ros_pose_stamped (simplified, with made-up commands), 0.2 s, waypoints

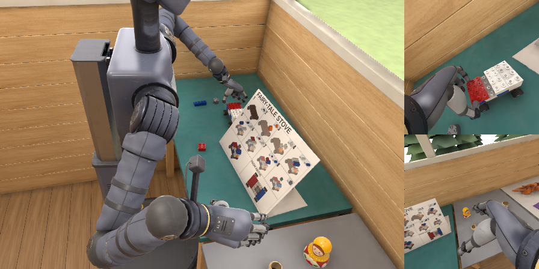R 258 -441 1143, 30 64 -71, 90 -43 0, 96, tips 15 -12 123, 21 106 124, 4 106 125, -13 107 122, -28 104 102. L 421 373 841, -1 -17 -99, -99 -12 3, 36, tips 15 -12 113, 15 -81 112, 6 -45 63, -10 -43 56, -22 -42 51. Base. Camera 113 -822 1723, 10 74 -67, 99 -9 5
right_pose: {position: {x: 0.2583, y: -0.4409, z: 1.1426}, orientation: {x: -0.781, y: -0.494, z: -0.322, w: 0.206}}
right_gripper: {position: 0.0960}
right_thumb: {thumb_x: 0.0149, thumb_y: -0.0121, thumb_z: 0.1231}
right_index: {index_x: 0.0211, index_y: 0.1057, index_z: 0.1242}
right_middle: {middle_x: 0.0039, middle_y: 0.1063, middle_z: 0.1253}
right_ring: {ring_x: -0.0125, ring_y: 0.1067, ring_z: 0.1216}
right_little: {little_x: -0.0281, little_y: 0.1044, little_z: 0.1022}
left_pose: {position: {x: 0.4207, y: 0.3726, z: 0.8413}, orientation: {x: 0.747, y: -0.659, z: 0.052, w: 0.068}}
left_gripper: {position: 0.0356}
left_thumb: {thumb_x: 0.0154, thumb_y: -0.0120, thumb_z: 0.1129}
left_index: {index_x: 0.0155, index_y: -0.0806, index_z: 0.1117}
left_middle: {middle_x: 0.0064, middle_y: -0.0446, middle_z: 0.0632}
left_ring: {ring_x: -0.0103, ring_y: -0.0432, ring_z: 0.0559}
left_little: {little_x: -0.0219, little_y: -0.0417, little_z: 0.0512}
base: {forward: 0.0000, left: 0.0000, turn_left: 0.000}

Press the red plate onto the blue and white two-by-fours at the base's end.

right_pose: {position: {x: 0.2589, y: -0.4408, z: 1.1425}, orientation: {x: -0.781, y: -0.494, z: -0.321, w: 0.206}}
right_thumb: {thumb_x: 0.0149, thumb_y: -0.0120, thumb_z: 0.1231}
left_pose: {position: {x: 0.4229, y: 0.3729, z: 0.8383}, orientation: {x: 0.742, y: -0.664, z: 0.051, w: 0.069}}
left_gripper: {position: 0.0206}
left_thumb: {thumb_x: 0.0160, thumb_y: -0.0217, thumb_z: 0.1116}
left_index: {index_x: 0.0164, index_y: -0.0717, index_z: 0.1099}
left_middle: {middle_x: 0.0063, middle_y: -0.0448, middle_z: 0.0638}
left_ring: {ring_x: -0.0106, ring_y: -0.0427, ring_z: 0.0562}
left_little: {little_x: -0.0215, little_y: -0.0416, little_z: 0.0513}
base: {forward: -0.0003, left: 0.0000, turn_left: 0.000}
